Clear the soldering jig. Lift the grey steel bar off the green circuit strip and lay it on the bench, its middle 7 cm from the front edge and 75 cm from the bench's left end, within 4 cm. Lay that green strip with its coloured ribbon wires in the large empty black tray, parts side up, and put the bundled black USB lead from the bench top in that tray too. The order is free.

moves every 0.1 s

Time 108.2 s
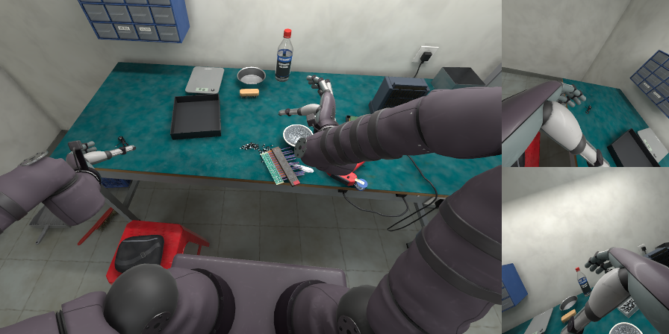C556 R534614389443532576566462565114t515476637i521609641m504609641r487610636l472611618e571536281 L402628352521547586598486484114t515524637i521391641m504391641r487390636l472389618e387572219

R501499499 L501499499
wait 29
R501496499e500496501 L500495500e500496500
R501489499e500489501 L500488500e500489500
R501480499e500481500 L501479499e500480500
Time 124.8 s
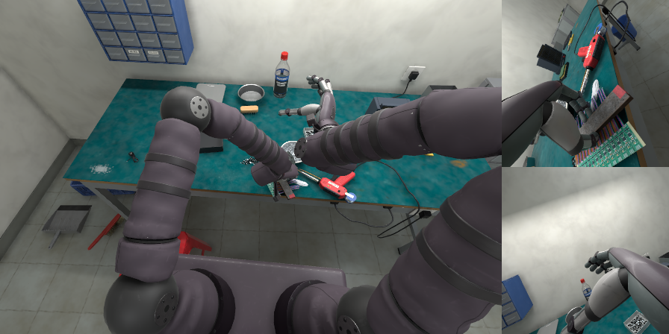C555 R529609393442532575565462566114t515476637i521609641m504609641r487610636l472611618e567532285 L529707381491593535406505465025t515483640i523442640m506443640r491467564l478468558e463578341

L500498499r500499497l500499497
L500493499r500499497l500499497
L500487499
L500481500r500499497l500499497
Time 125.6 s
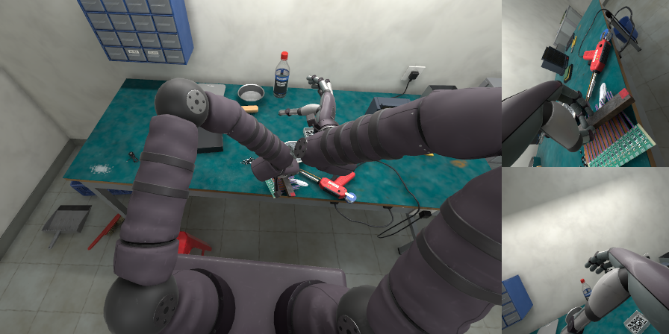C555 R529609392442532575565462566114t515476637i521609641m504609641r487610636l472611618e567531285 L529700381491593535406505465008t514471638i524437642m506458634r491465558l477465552e463571338

Lt504475491i496526490r500499499l500499500
hold
Lt504475491i494526490m500505499
Lt504473490i494527489m500506499
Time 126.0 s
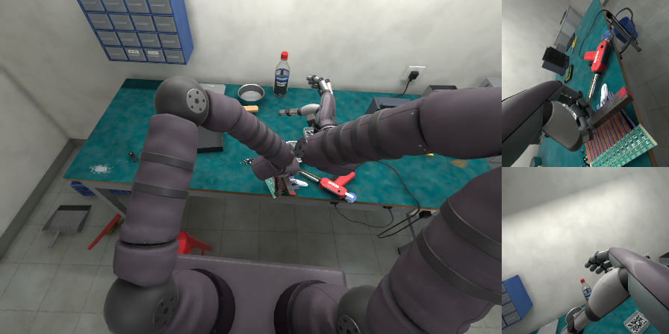C555 R529609393442532575565462566114t515476637i521609641m504609641r487610636l472611618e567531285 L529698381491593535406504465006t514470638i526438643m506460634r491464557l477464552e463570337

hold
hold
hold
hold
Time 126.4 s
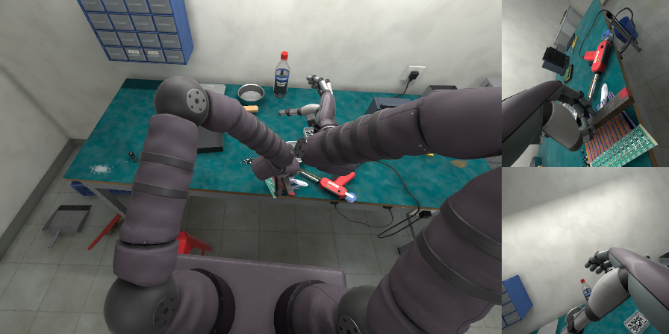C555 R529609393442532575565462566114t515476637i521609641m504609641r487610636l472611618e567531285 L529698381491593535406504465005t514471638i528439643m507461635r491464557l477464552e463570337

hold
hold
L499498499
L494498500500498499500
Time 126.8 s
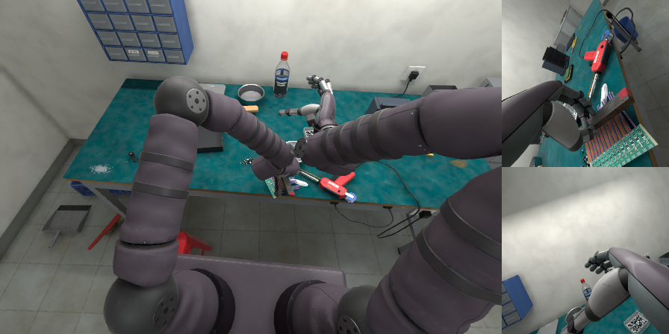C555 R529609392442532575565462566114t515476637i521609641m504609641r487610636l472611618e567531285 L529698381491593535406504465005t514471638i528439643m507461635r491464557l477464552e463570337

L488497500500496499500
L481497501501494499500
L476497501501492499500
L470498502501490499500e475503504
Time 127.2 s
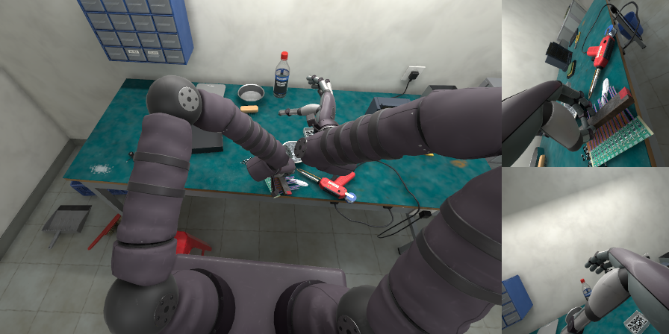C555 R529609392442532575565462566114t515476637i521609641m504609641r487610636l472611618e567531285 L524698382490593535409506459005t514471638i528439643m507461635r491464557l477464552e459570338

L464498503501487498500e473502503
L459497504502485498500e471501502
L455497504502484498500
L453497504502484498500
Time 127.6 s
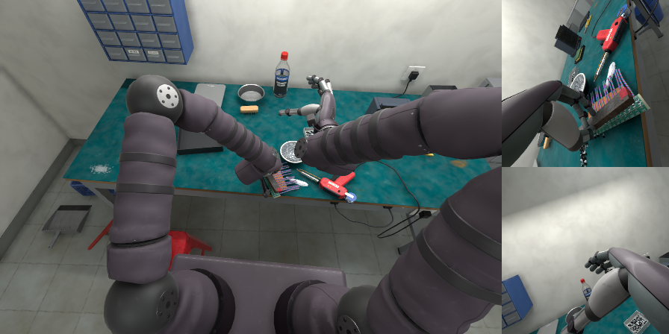C555 R529609392442532575565462566114t515476637i521609641m504609641r487610636l472611618e567531285 L510698383486593535417508445005t514471638i528439643m507461635r491464557l477464552e449570338

L452497504502484498500
L452497505502483498500
L452498504502483498500
L453499504503483497500e473504498
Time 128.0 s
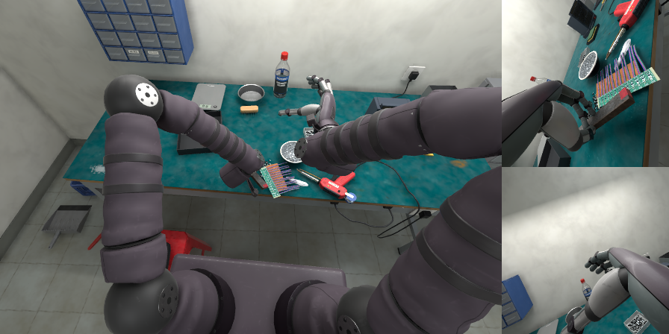C555 R529609393442532575565462566114t515476637i521609641m504609641r487610636l472611618e567532285 L493698385482592534430512429005t514471638i528439643m507461635r491464557l477464552e440569337

L455503504504484497500e472509500
L464512502506488496500
L475520501508492494500
L487524498509496493500
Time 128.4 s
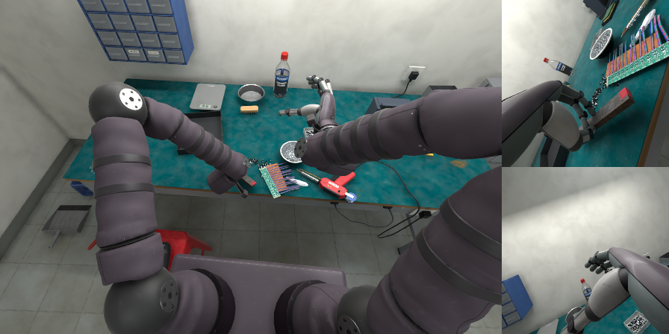C555 R529609393442532575565462566114t515476637i521609641m504609641r487610636l472611618e567532285 L481700386480591536442518420005t514471638i528439643m507461635r491464557l477464552e431575339

L495522498510498494500
L499517497508499495500
L500514497506499497500t503478493i493520493m499504498
L500508498503500498500t501492498i498506498m500501500
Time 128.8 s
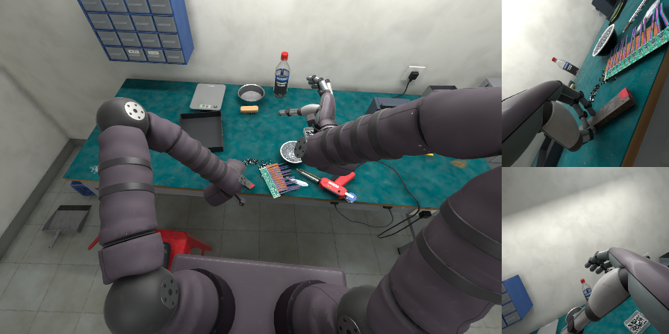C555 R529609392442532575565462566114t515476637i521609641m504609641r487610636l472611618e567531285 L478708386486588546447532422006t514471638i528440643m507462635r491464557l477464552e427586342

Lt500501500i501498500m500498500
Lt501502499i501496500m501496500
Lt501503499i501493500m501494500
Lt501513500i501485500m502475504r500502505l500502504
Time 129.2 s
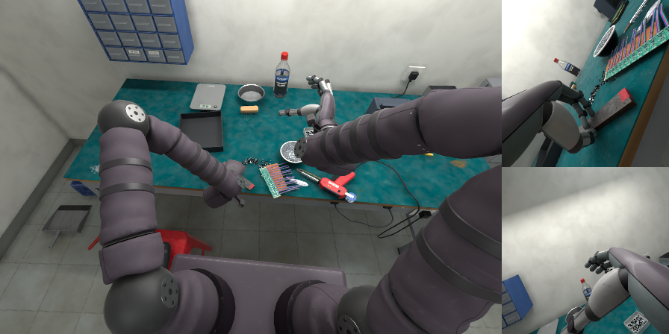C555 R529609393442532575565462566114t515476637i521609641m504609641r487610636l472611618e567532286 L479708387487587547447534422012t514476638i526441641m508458635r491464557l477464552e427588343

Lt501517500i499483499m501477504r500502506l501504507
Lt502517501i498488499m501479504r500502506l501503507
Lt503517502i497500499m498491502r500501507l500501506
Lt503516502i498505500r500502506l500501504
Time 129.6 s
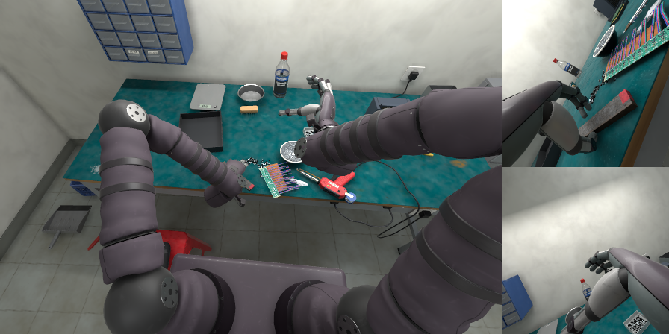C555 R529609393442532575565462566114t515476637i521609641m504609641r487610636l472611618e567532285 L479708387487587547447534422039t513483638i525425641m509433640r491466565l478468560e427587342

Lt504516502m498498501r501501505
Lt504517501i499503500
Lt505517501r500500501
Lt505517501i500501500
Lt505516500
Lt506515500
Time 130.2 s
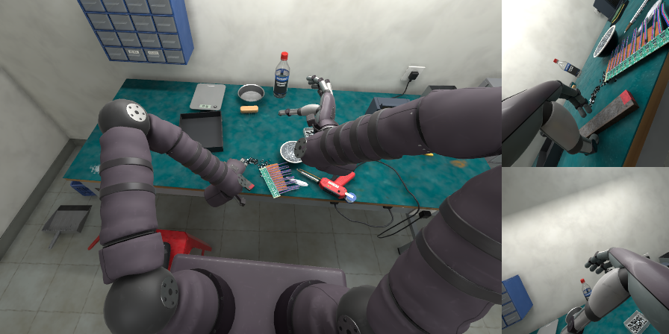C555 R529609393442532575565462566114t515476637i521609641m504609641r487610636l472611618e567532285 L479708387486587547447533422041t514487638i524431641m507431641r491468570l478469562e427587342

Lt506514500
Lt506512500
Lt506512499
Lt506513499
Lt506513500
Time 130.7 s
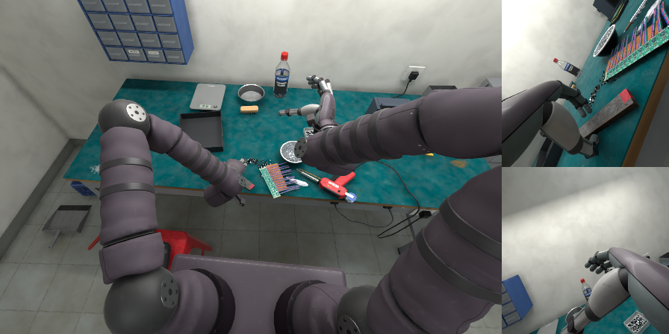C555 R529609393442532575565462566114t515476637i521609641m504609641r487610636l472611618e567532285 L479708387486587547447533422043t515488636i524431641m507431641r491468570l478469562e427587342

Lt506513501
Lt506514501
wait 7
Lt505513500
hold
Lt505513501
Lt505510501
Lt504514501
Lt505510500
Lt504513500
Lt504510500
Lt504513501
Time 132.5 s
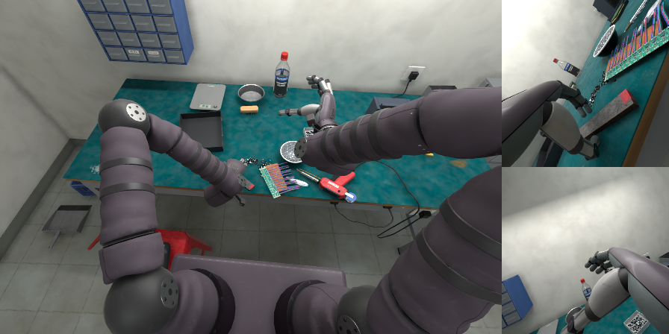C555 R529609393442532575565462566114t515476637i521609641m504609641r487610636l472611618e567532285 L479708387486587547447533422044t515490637i524431641m507431641r491468570l478469562e427587342

Lt504510501
Lt503513501
Lt504510500
Lt503513500
Lt504510500
Lt503513501
Lt503510501
Lt503513501
Lt503510500
Lt503513501
Lt503510500
Lt503513501
Lt503510500
Lt503513501
Lt503510500
Lt503513501
Lt503510501
Lt503513501
Lt503510500
L498504497t503518500i500486500m500486500
L498495496t503529499i500480500m500479500
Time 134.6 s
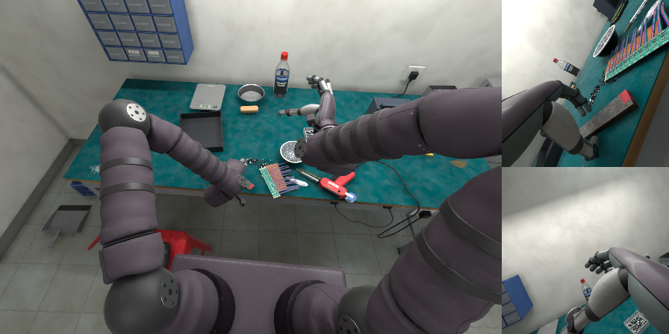C555 R529609393442532575565462566114t515476637i521609641m504609641r487610636l472611618e567532285 L479708387486587547447533422047t514490636i524428641m507428641r491468570l478469562e427587342

L499483496t503530499i500482500
L504470494500502498500
L512462493502504495500t501504500e492473487
L524469488504507490500t498491503
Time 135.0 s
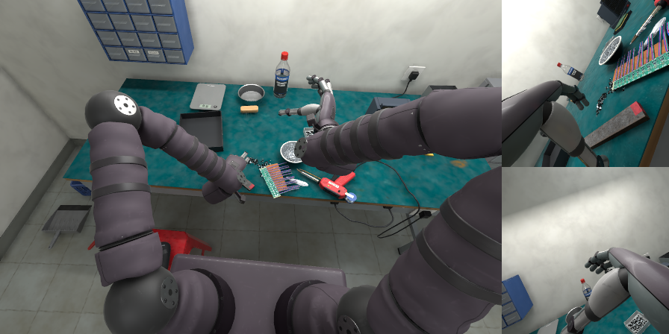C555 R529609393442532575565462566114t515476637i521609641m504609641r487610636l472611618e567532285 L482698385491587548446536424092t517517636i524410641m507410641r491468570l478469562e426579339

L533483485505509487500t498488504
L539496483506510485500t499491502
L543501483506511484500
L542504483506512483500
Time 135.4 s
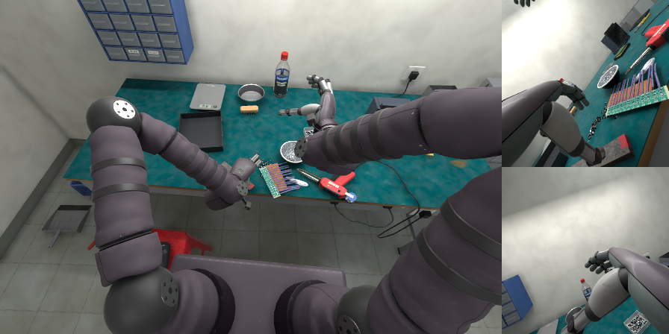C555 R529609393442532575565462566114t515476637i521609641m504609641r487610636l472611618e567531285 L494695381509584553444548432082t515506639i524410641m507410640r491468570l478469562e424583340

L542504483506512483500
L540504483506511484500e494541508
L537504485505510486500e497538507
L530503488504508488500e498532505
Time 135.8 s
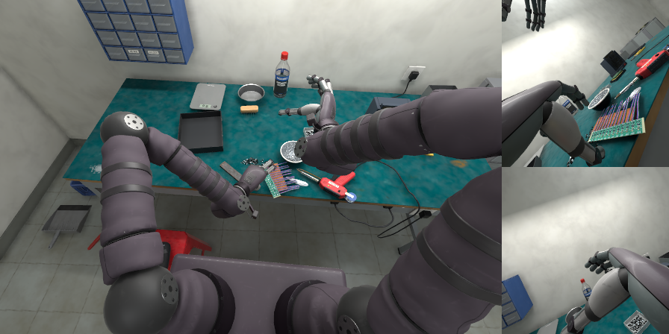C555 R529609393442532575565462566114t515476637i521609641m504609641r487610636l472611618e567531285 L510696376532577556447563444081t515506639i524410641m507410640r491468570l478469562e423596343

L523503490503507490500e502525504
L513502494502504494500e501517502
L506500497e501508501
hold
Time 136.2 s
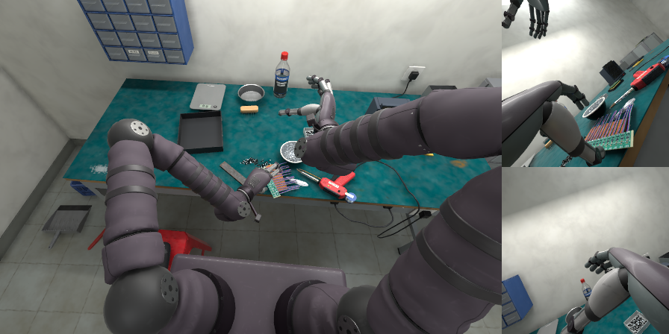C555 R529609393442532575565462566114t515476637i521609641m504609641r487610636l472611618e567532285 L516697374541572556449569448081t515506639i524410641m507410640r491468570l478469562e423603344

hold
hold
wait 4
L502503493
L504508486
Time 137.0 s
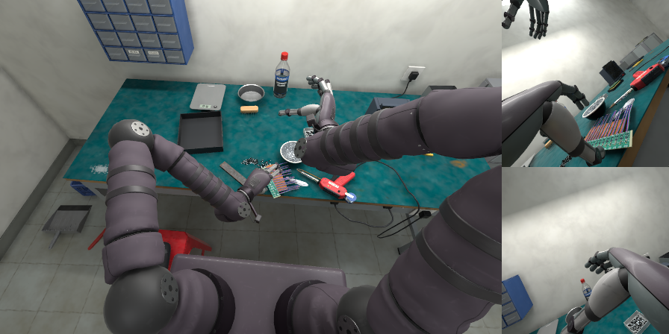C555 R529609393442532575565462566114t515476637i521609641m504609641r487610636l472611618e567532285 L517698373541572556449569449081t515506639i524410641m507410640r491468570l478469562e423604344

L505517481
L504524482
L502531488
L501533494
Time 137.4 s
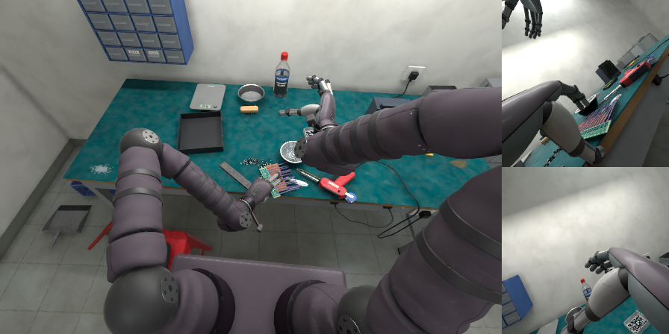C555 R529609393442532575565462566114t515476637i521609641m504609641r487610636l472611618e567532285 L518705368541572556449569449081t515506639i524410641m507410640r491468570l478469562e425612345

L500531498
L500526499
L499519499
L500513499
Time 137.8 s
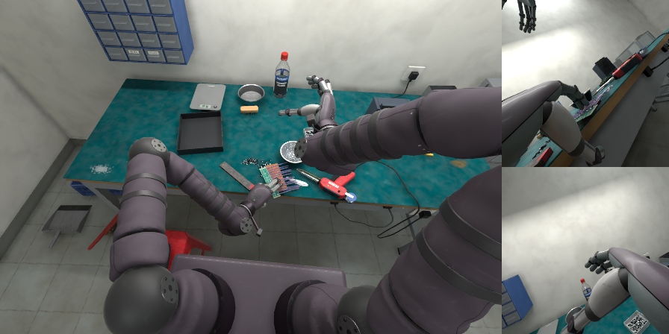C555 R529609393442532575565462566114t515476637i521609641m504609641r487610636l472611618e567532285 L518715367541572556449569449081t515506639i524410641m507410640r491468570l478469562e427621345

L500507499
hold
L500501497
L501500495i500501500
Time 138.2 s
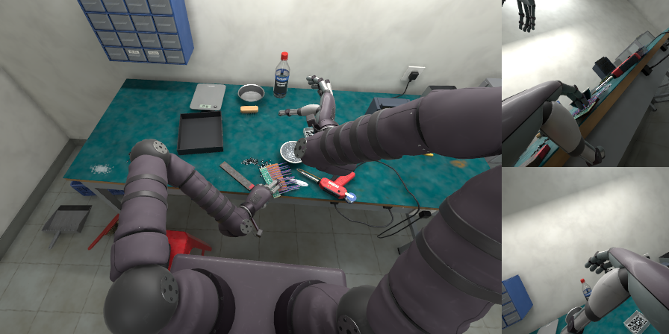C555 R529609393442532575565462566114t515476637i521609641m504609641r487610636l472611618e567532285 L518717367542572556449569449083t515506639i524409641m507409641r491468570l478469562e428622345

L503500491i500502500
L504500489m499502500
L504500489
L504499490t500494500i500501500m500501500
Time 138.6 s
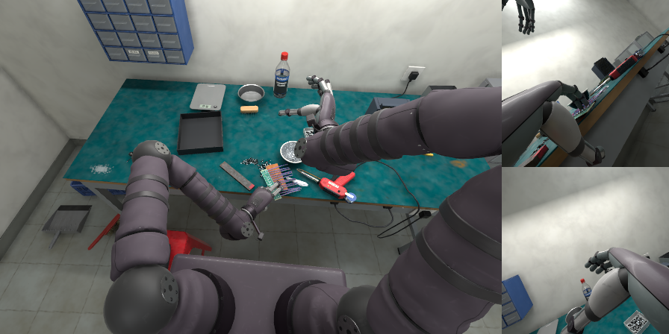C555 R529609393442532575565462566114t515476637i521609641m504609641r487610636l472611618e567532285 L520717364541572556449569449082t515506639i524409641m506409641r491468570l478469562e428624345

L502492493t500487500i499500500m501500500
L501486495501501499500i500499500
L497486496505502495500t500489500i500499500
L495491494508504489500t500492500
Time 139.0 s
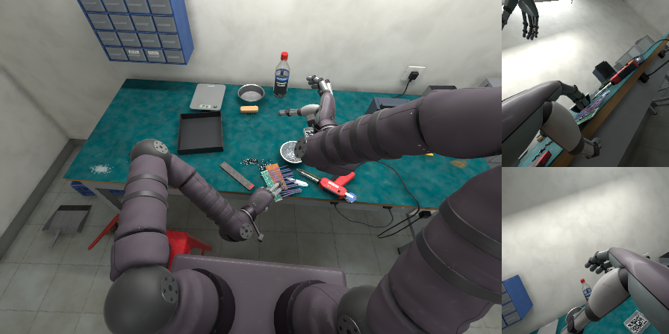C555 R529609393442532575565462566114t515476637i521609641m504609641r487610636l472611618e567532285 L520713362544569557451572452068t516492639i524409641m507409641r491468570l478469562e428622345

L492497492511506485500
L491498491512507483500
L491499490513507483500t499498500
L492499490513507483500t499498500
